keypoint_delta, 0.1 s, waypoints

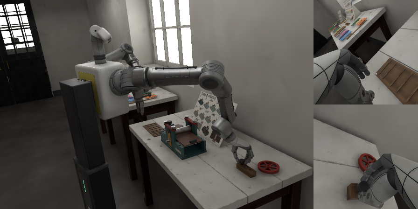R 380 735 1167, 0 100 0, 99 0 -12, 23, tips 15 31 134, 25 70 135, 7 70 135, -11 65 131. L -182 631 1803, 0 100 0, 13 0 -99, 38, tips 14 -24 134, 25 -78 136, 6 -78 136, -11 -78 131. Base. Camera 794, -3 31 95, 99 11 0

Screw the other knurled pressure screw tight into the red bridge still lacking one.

R498445504513500500485499503t501518495i498488496m500493498r500500500 L500500500501500496499500505t500501500i500499500m500499499r500499500 B501500500
